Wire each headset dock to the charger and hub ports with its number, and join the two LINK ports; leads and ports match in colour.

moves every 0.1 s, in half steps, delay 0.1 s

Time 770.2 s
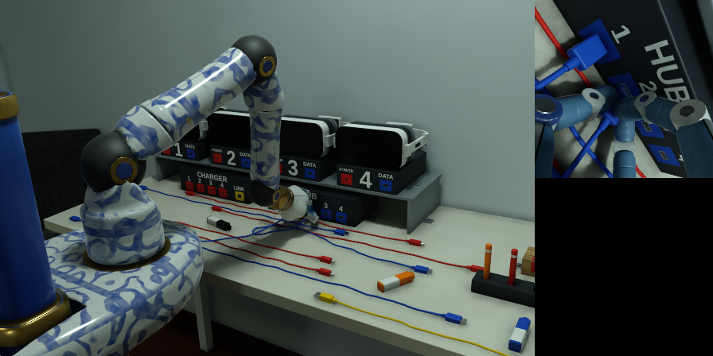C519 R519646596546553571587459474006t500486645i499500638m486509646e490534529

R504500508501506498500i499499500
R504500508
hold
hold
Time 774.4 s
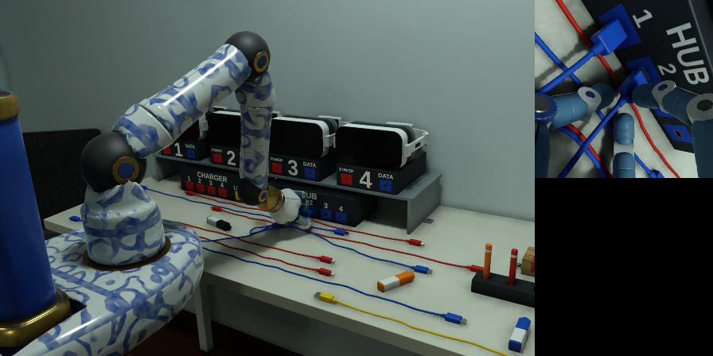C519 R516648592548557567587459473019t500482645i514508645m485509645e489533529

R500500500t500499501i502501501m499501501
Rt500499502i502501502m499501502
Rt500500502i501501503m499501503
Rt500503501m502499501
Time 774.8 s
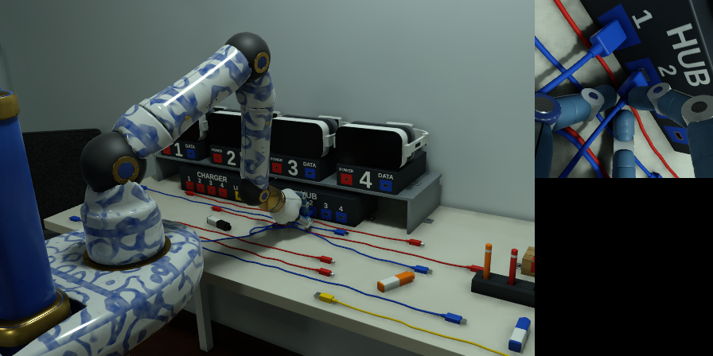C519 R516648592548557567587459473016t500483646i513508646m486508646e489533529

Rt500505500i496498500m504498500
Rt500505500i496497500m504497500
Rt500505500i496497500m504497500
Rt500501500i501500500m504497500
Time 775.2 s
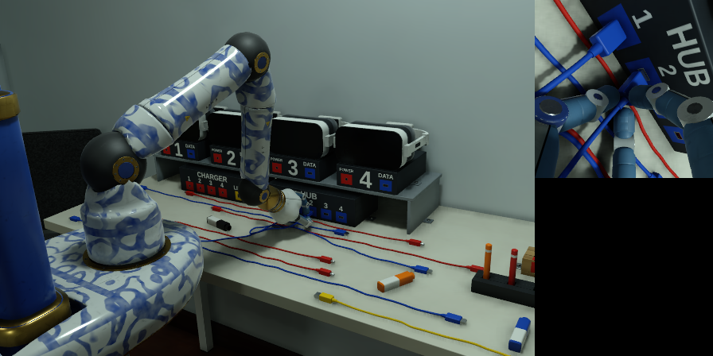C519 R516648592548557567587459473008t500488647i511507647m490506647e489533529

Rt500501499i498499499m501499499
Rt500506497i492495496m507496496
Rt500510496i488493494m510494494
Rt500510496m511494494
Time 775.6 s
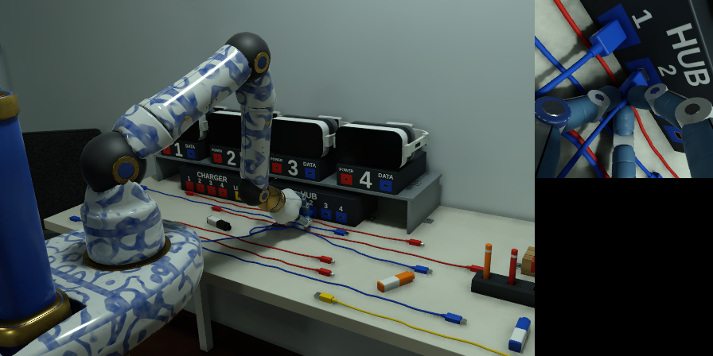C519 R516648592548557567587459473006t500489647i510506647m491505647e489533529

R501502503
R504500506t500510495i487492493m512493493
R506498508t500511494i486491492m513492492
R506494508t500512494i485491491m515492491
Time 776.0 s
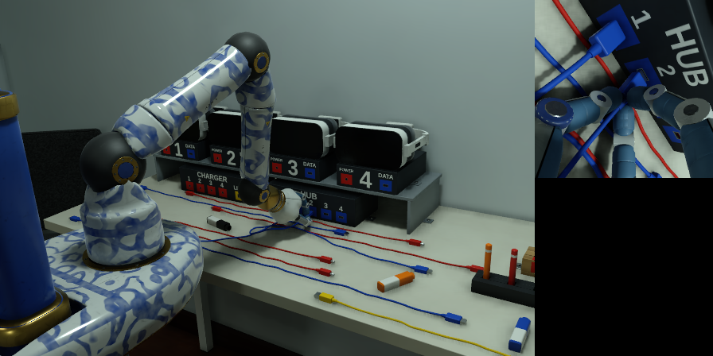C519 R517647592548557567587459473005t500490647i509506647m491505647e489532528

R507492511m515492491
R508494513
R510494516
R511496516
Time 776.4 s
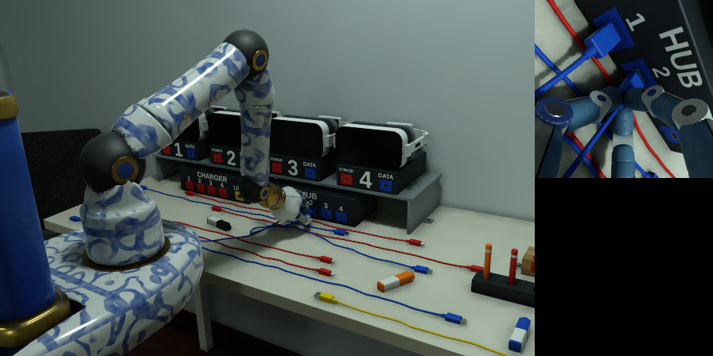C519 R517646592547558566587459473004t500490647i508505646m490504647e488531528

hold
hold
hold
R507500511
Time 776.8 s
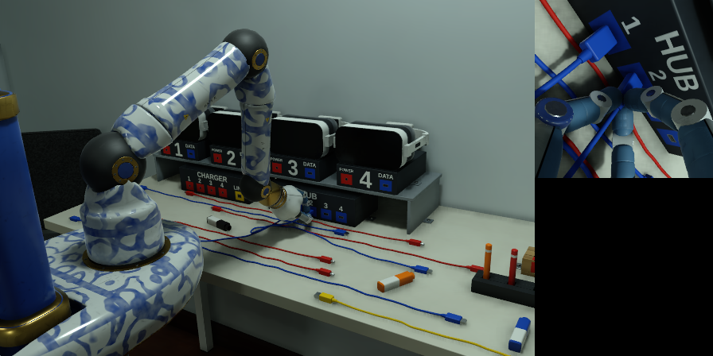C519 R517646593547558566587459473004t500490647i507505646m491504647e488531528

hold
R508500513
R510500516
R508498513
R508498509501500498500
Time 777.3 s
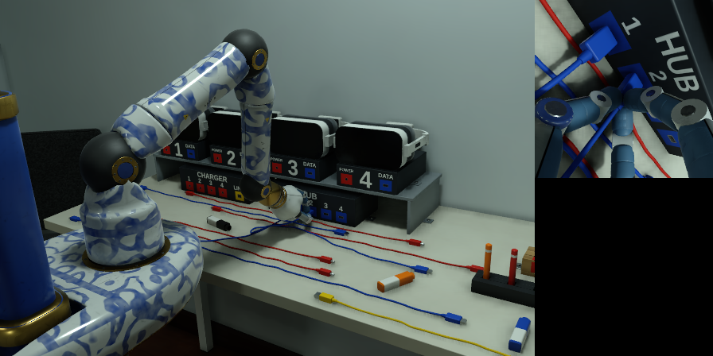C519 R517646593547558566587459473004t500489647i507504646m490504647e488531528

R503498503
R500498500m515493491
R500500500t500508496i493495495m510495494
Rt500499498i501500498m501500497
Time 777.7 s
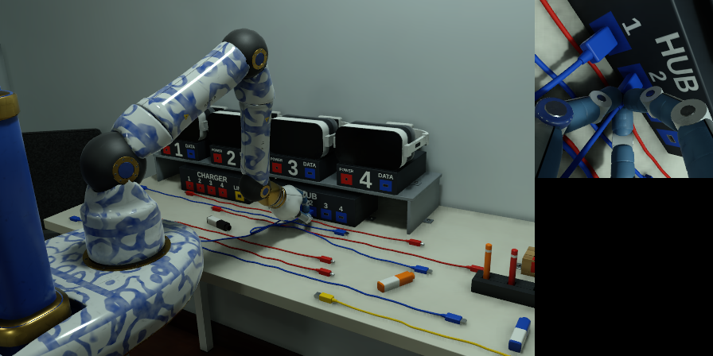C519 R517646593548558566587459473004t500490647i507504646m490504647e488531528

Rt500494499i508504500m495504499
Rt500493500i509505501m494505500
Rt500493500i509505502m493505501
Rt500497501i504502502m497502501
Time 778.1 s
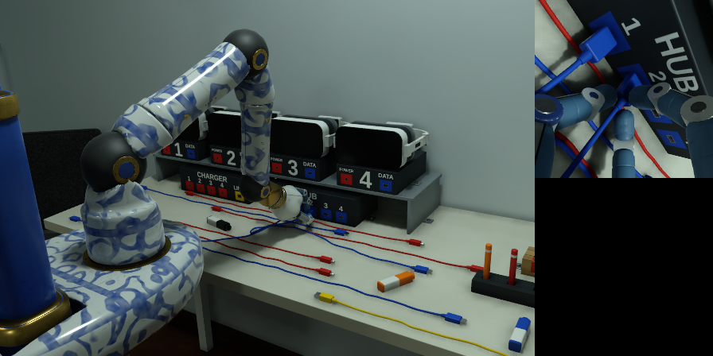C519 R517646593548557566587459473018t500483646i515508646m485508646e488531528

hold
Rt500499500i501500500m499500500
R497498495
R493496489
R492492487
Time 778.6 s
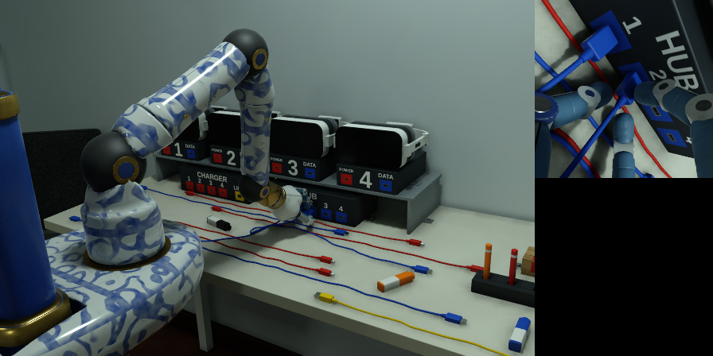C519 R516646592548558566587459473022t500481646i517509646m483509647e488530528

R490488486t500497500i503502500m497502500
R479474474t500495500i505503500m495503500
R468456464500498500500i504503500m496503500
R451442469500488500500
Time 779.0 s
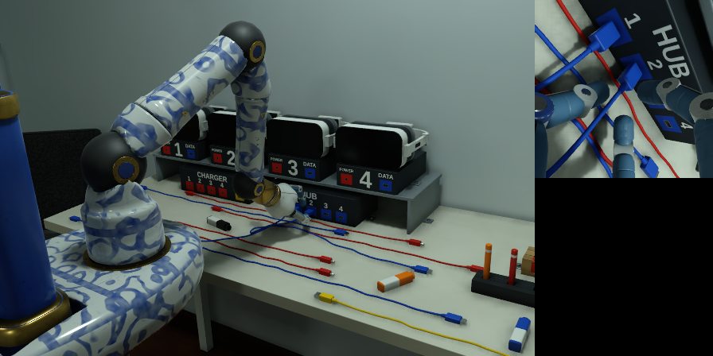C519 R512640587547557567587459474031t500476646i520511646m480511647e486524525

R439438488500476500500
R430448521500470500500
R428462552500468500500
R425476568500468500500
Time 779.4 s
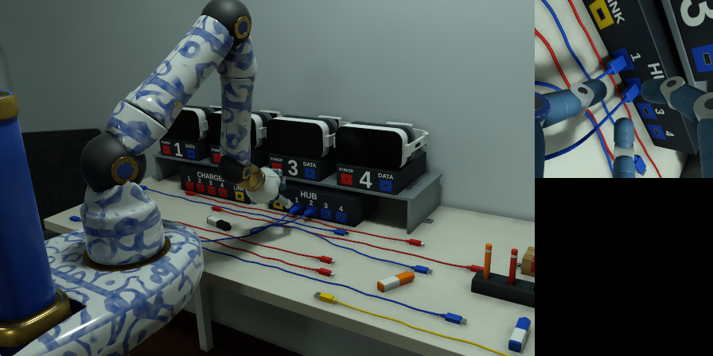C519 R497629591533558575591459491033t500476646i521512646m479512647e479514521

R425484568500468500500e477494520
R424492566500466500500e484502522
R425496568500466500500e491510522
R427498569502468501500
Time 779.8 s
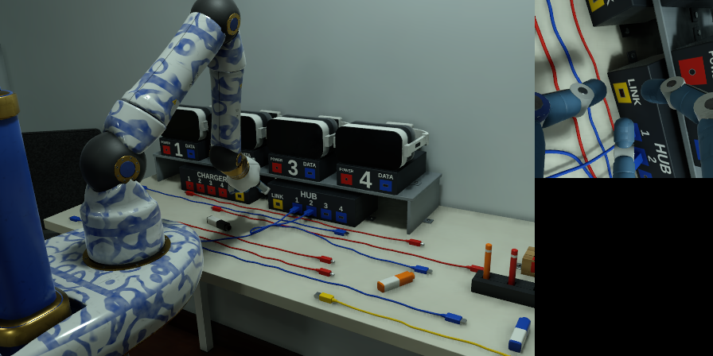C519 R480627606515558580590458514033t500476646i521512646m479512647e475514526

R425498570502468501500
R426500571500468500500
R428500571500468500500
R429502569501468503500
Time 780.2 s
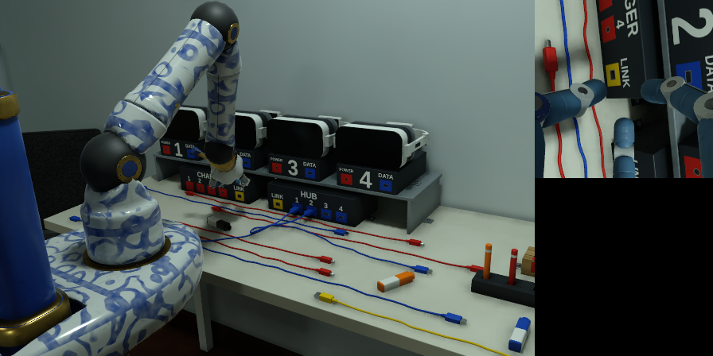C519 R463627622495558582584458535033t500476646i521512646m479512647e474519531

R427504569501468503500
R430514568500468500500
R430524568500468500500
R434540561502468501500
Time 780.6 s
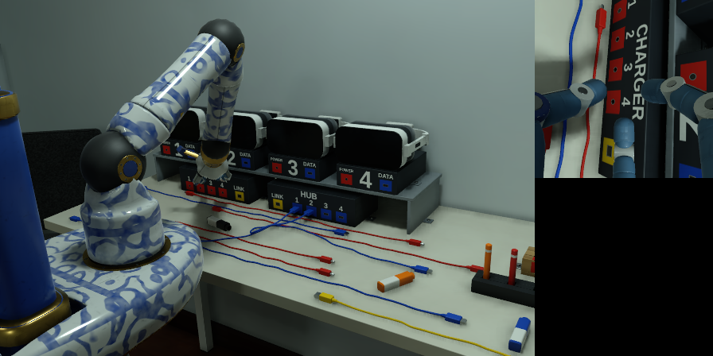C519 R446630637475558578573459554033t500476646i521512646m479512647e477530538

R445552552502470501500
R463556543502476501500
R477550532502484501500
R490530518
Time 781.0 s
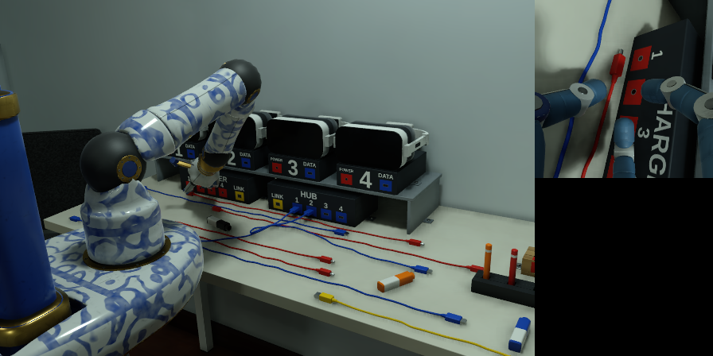C519 R436642646462557572562458566033t500476646i521512646m479512647e485552543

R499510504
hold
hold
R488502498497510501500t500497500i503501500m497501500
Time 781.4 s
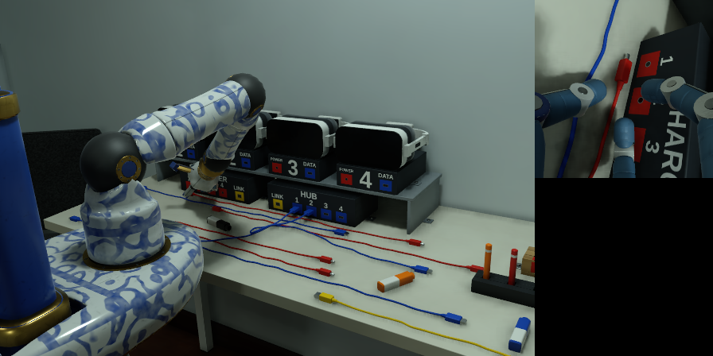C519 R436643647461557572562458566033t500476646i521512646m479512647e485555543

R480502498497522501500t500496500i504502500m496502500
R481500500499532502500t500496500
R489500501500534500500
R490500499498532499500
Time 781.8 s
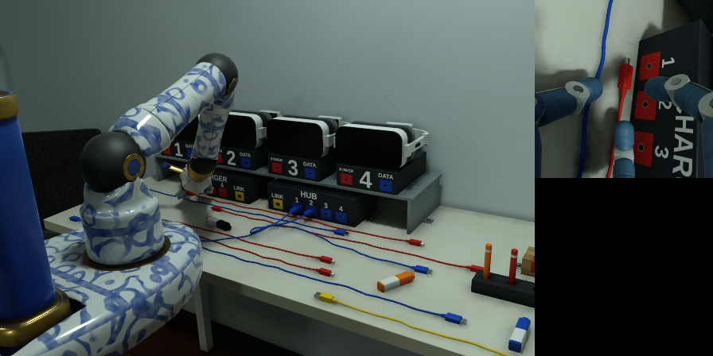C519 R433643647475557578574460553041t500472646i525514647m475514647e466542552

R485498499498528499500
R491498501500518500500e441482514
Re470492507
hold
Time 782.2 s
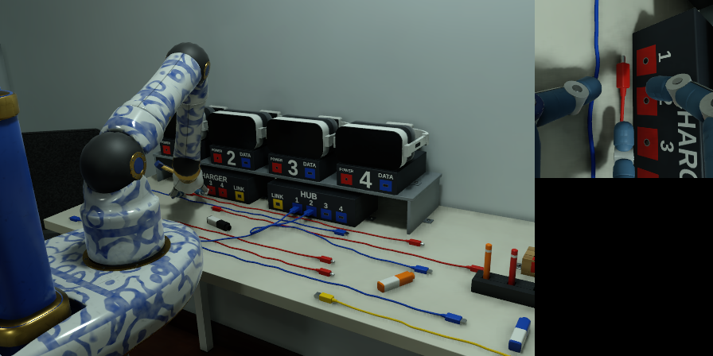C519 R431643647485557581581460543042t500471646i525514647m475514647e455538555

hold
R496500524499502497500
R494500551
R492506558
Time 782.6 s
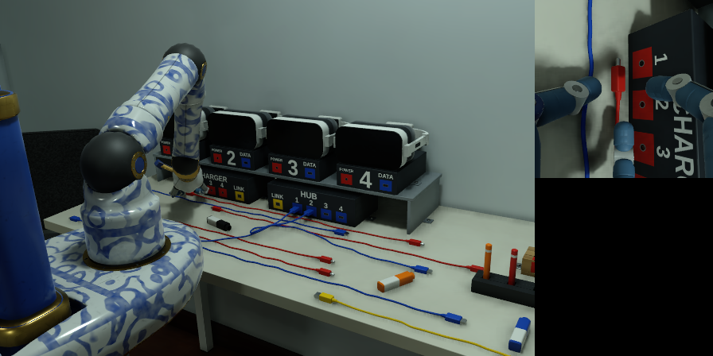C519 R430643652487558581581459543042t500471646i525514647m475514647e452540556

R494510551501500498500
R496518530
R498524512
R501518503
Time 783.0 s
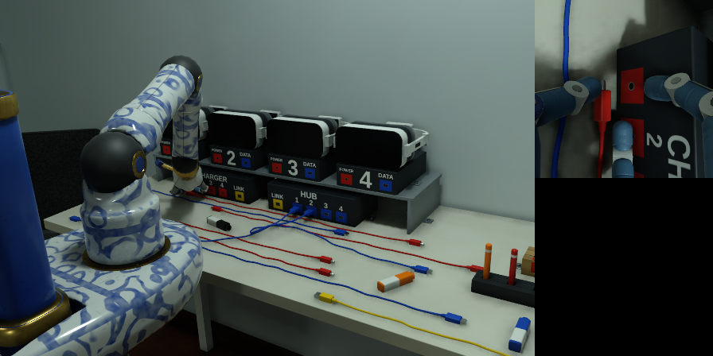C519 R429647659487558581580458543040t500471646i525512646m476512646e450546559

R499508497i500503501m498503501
R491500489
R486500479m498503501
R483500475m499501500
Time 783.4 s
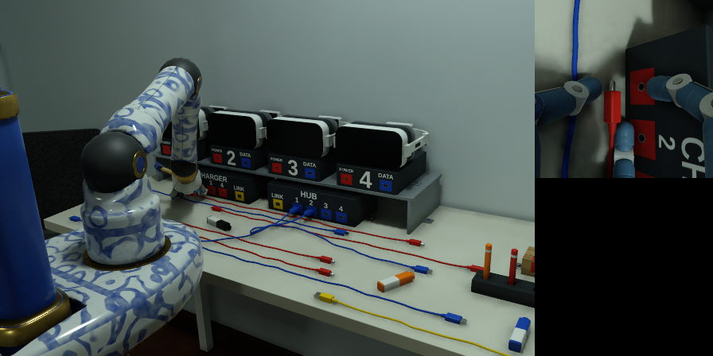C519 R428648657487558581580458542042t500472646i525515647m475515647e449546559

R483500475i500499500
R483500475m500499500
R483500475
R483500475
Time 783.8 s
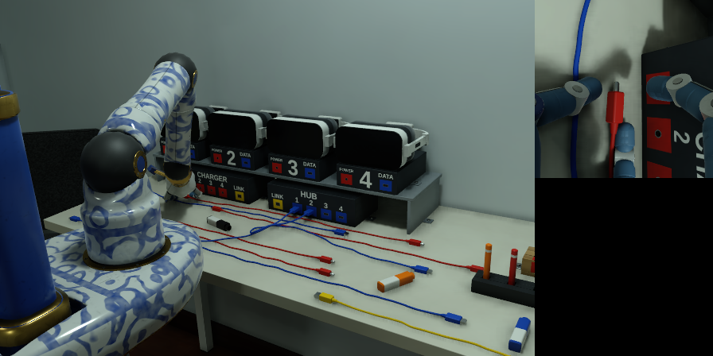C519 R424648652487558581580458542042t500472646i525514647m475515647e447543559

R485500476
R490500486
hold
hold
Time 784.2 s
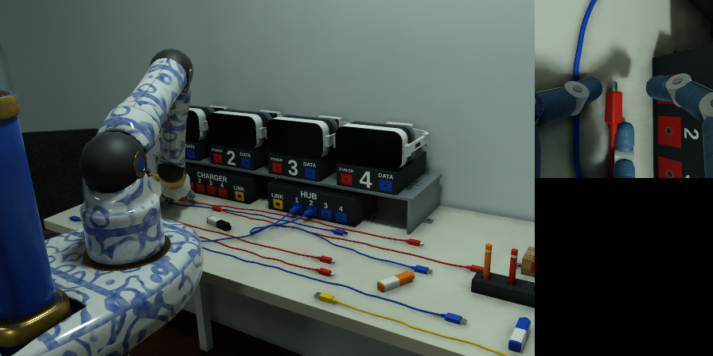C519 R422648648487558581580458543042t500472646i525514647m475515647e445541558

hold
R501488503t500499501
R503476503t500502501i497498500m503498500
R504464501500494500500t500505500i495497500m505497500
R504460499500486500500
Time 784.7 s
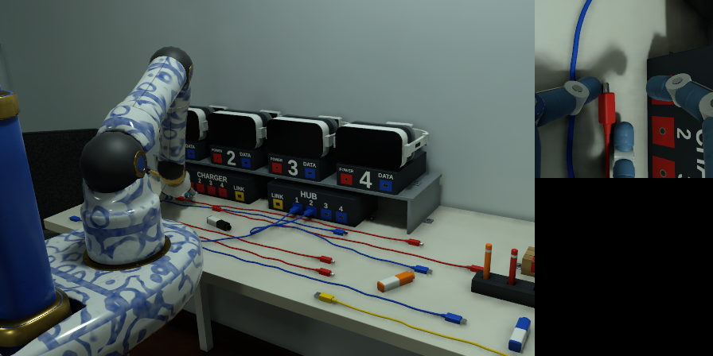C519 R422644649487558581580459543040t500472647i524514647m476514647e447538557

R507464498500478500500t500504498i495497498m504497498
R508474496499470502500t500502500i499500500m502499500
R515484494499466502500
R520490492502466501500t500500501
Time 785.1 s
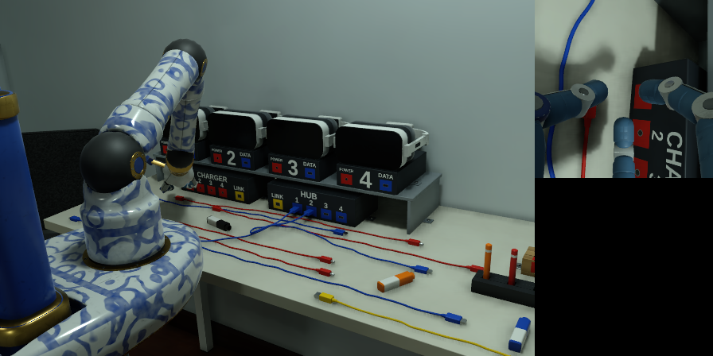C519 R423638648473558577572459557030t500477646i520511646m480511646e462538552

R518500489502466501500
R518506489499464502500
R523506493502466501500
R538500500504470499500
